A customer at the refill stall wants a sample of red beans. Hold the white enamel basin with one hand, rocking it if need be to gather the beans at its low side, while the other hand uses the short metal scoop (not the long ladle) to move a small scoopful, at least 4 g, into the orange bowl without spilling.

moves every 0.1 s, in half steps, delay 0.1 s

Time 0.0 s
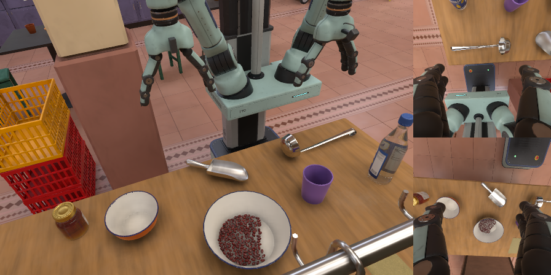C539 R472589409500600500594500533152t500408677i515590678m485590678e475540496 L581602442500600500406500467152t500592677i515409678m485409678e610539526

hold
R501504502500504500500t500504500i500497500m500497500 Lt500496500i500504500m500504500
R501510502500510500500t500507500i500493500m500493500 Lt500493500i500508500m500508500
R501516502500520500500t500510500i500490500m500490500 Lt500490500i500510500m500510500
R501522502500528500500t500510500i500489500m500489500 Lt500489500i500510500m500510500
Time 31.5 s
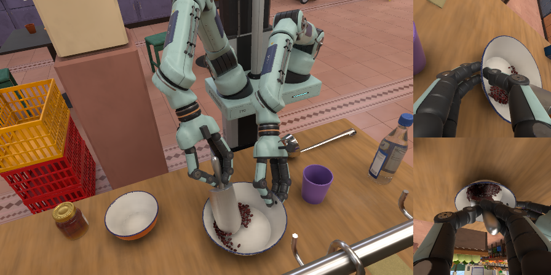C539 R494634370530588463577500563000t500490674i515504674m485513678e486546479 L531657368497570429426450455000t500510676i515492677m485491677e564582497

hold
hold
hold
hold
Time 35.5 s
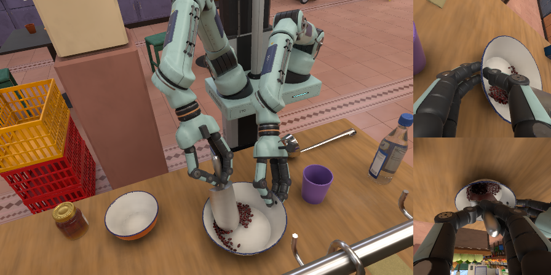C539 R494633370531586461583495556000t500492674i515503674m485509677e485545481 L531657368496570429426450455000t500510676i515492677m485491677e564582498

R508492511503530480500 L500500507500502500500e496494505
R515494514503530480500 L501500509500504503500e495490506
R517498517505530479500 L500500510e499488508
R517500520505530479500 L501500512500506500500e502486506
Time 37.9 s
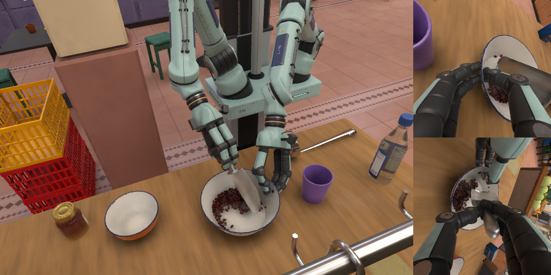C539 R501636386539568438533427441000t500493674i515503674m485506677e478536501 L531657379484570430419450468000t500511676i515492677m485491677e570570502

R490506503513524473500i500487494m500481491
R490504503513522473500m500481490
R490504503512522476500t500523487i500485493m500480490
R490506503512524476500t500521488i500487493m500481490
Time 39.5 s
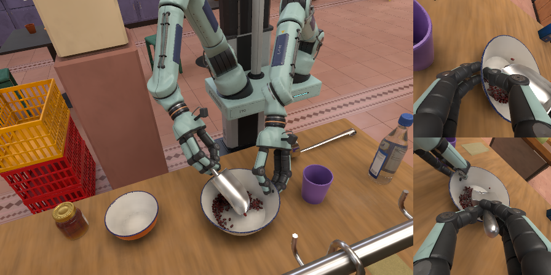C539 R490642388549561438441470425000t500493674i515503675m485506677e474540495 L532657378484570430419450468000t500511676i515492677m485491677e570570502

R485510503511514475500
R485512503510512476500t500521488i500487494m500482491
R488512504506508481500t500520489m500485492
R490508503503506488500
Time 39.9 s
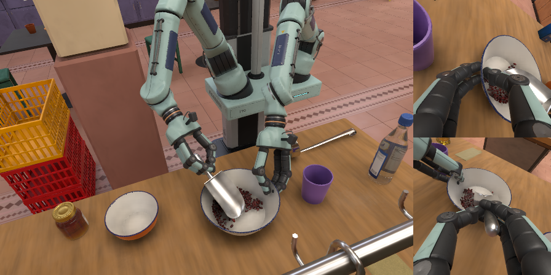C539 R487644389554556437430488429000t500495673i515503675m485499674e473543491 L532657378484570430419450468000t500511676i515492677m485491677e570570502

Rt500521487i500484492m500486493
R498504501500500497500
R498504501t500522487
Rm500485492
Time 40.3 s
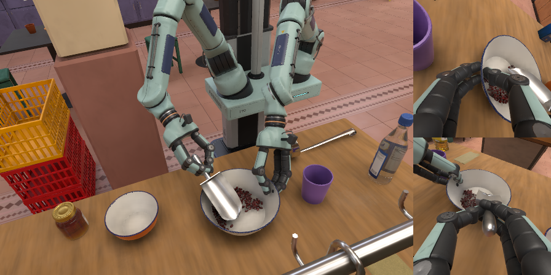C539 R487644389556554437429492430000t500495673i515503675m485500675e472543490 L532657379484570430419450468000t500511676i515492677m485491677e570570502

hold
Rt500521488i500485493m500486492
Rt500510495i500493497m500493497
R500504503t500500499i500499500m500499500
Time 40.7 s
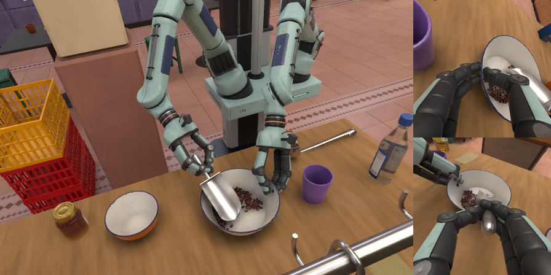C539 R487644389556554437429492430000t500495673i515503675m485500675e472543490 L531657379484570430419450468000t500511676i515492677m485491677e570570502

R502504503t500499500i500501500m500501500
R502504503
R504504505t500500499i500501500m500502500
R505504506t500499500i500502500m500502500
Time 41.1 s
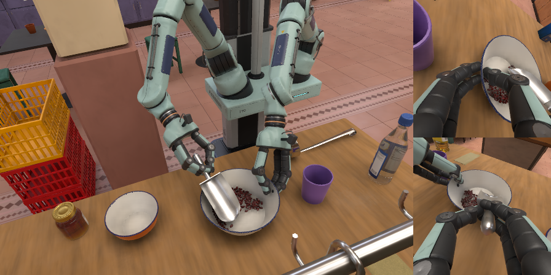C539 R487645390556554437429492430000t500493674i515504675m485501675e472543491 L531657379484570430419450468000t500511676i515492677m485491677e570570502

R506504508t500494500i500507500m500508500
R506504508t500487502i500515502m500519502
R506504508t500482503i500522503m500527503
R504502505t500482502i500526503m500531503
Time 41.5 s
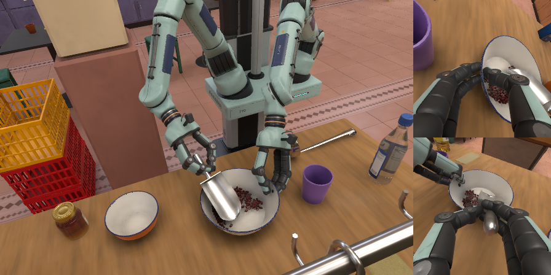C539 R489645391556554437429492430009t500483675i515516676m485513675e472543492 L531657379484570430419450468000t500511676i515492677m485491677e570570502

R501502502t500487501i500524502m500529502
R498504501t500493501i500518502m500523501
R496504501501502502500t500498501
Ri500508502
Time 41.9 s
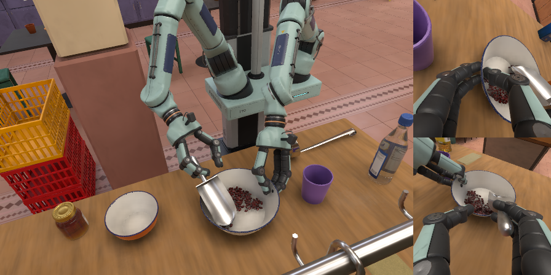C539 R489645392556554437430492429041t500470676i515534676m485534677e472543492 L531657379484570430419450468000t500511676i515492677m485491677e570570502

Ri500505503m500508502
Ri500503503m500506502
Ri500502503m500504502
Ri500501503m500503502
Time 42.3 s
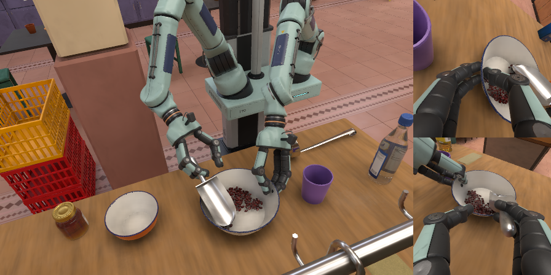C539 R489645392556554437430492429041t500471677i515534677m485535677e472543492 L531657379484570430419450468000t500511676i515492677m485491677e570570502

Ri500501503m500502502
Ri500500503m500501502
Ri500500502m500500501
Ri500500502m500500501
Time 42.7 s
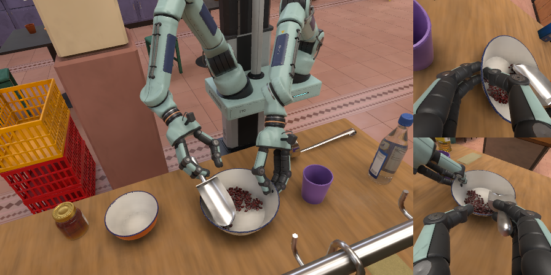C539 R489645392556554437429491430037t500471677i515530679m485532679e472543492 L531657379484570430419450468000t500511676i515492677m485491677e570570502

Ri500501501m500500501
Ri500501501m500499500
hold
Rm500499499
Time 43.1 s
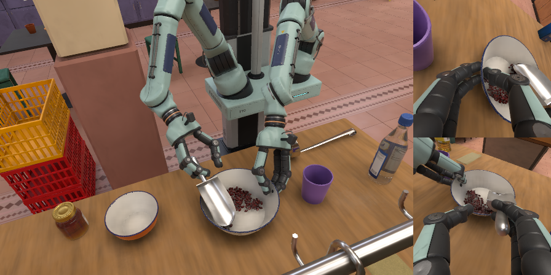C539 R489645392556554437429491430036t500471677i515528679m485531680e472542492 L531657379484570430419450468000t500511676i515492677m485491677e570570502

Rm500498499
Ri500501500
R503500498504500499500m500498498
R508498494509500499500m500498498
